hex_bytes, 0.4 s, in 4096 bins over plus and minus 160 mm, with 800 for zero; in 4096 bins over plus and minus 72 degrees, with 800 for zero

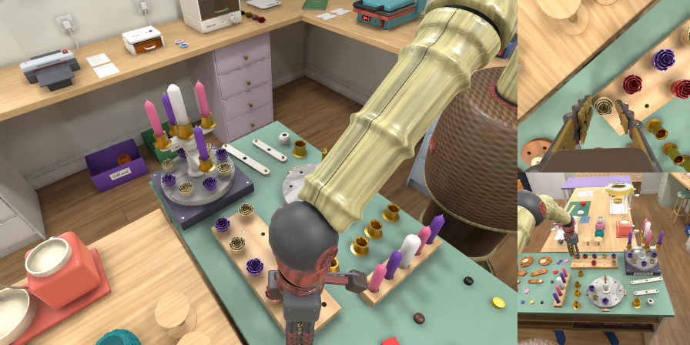R 31 583 202, 0 100 0, 4 0 100, 49. Camera 639, -5 70 71, 100 7 0

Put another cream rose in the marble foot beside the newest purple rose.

7FF804829800800800A17
